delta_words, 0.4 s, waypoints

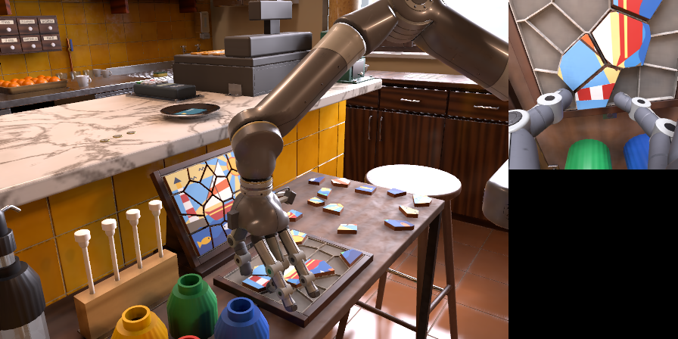R -6 476 745, -1 100 0, 65 0 -76, 54, tips 0 -40 176, 30 117 163, 0 38 178, -30 119 161. Base. Camera 517, -1 33 94, 100 3 0

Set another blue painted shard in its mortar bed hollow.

R up 2 tipaway 0 open 1t500500500i500507493m500500500r500505496 B500500500
